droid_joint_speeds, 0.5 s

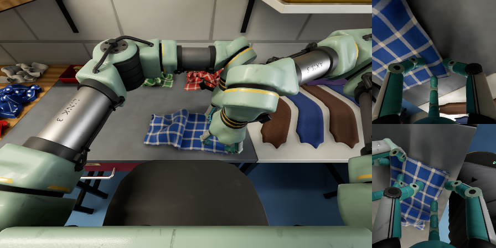R joints 104 29 -89 144 -123 111 98, 330 -107 833, 22 -1 -98, -92 33 -21, 50, tips 0 -33 147, 28 16 147, -28 17 147. L joints 97 -6 -93 80 -117 106 44, 449 -130 795, -1 0 -100, 99 -13 -1, 43, tips 0 29 146, 26 -14 146, -25 -15 146. Torso joints 176. Base. Head 0 52. Camera 100 -1 1205, 62 0 -78, 0 -100 0

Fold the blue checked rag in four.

[0.00, 0.00, 0.00, 0.00, 0.00, 0.00, 0.00, 0.65, 0.000, 0.000, 0.000, 0.000, 0.000, 0.000, 0.000, 0.000, 0.000, 0.00, 0.00, 0.00, 0.01, 0.00, 0.00, 0.01, 1.00, 0.000, -0.042, -0.015, -0.047, 0.027, -0.022, 0.046, 0.027, -0.021, 0.000, 0.000, 0.000, 0.000, 0.00, 0.00]
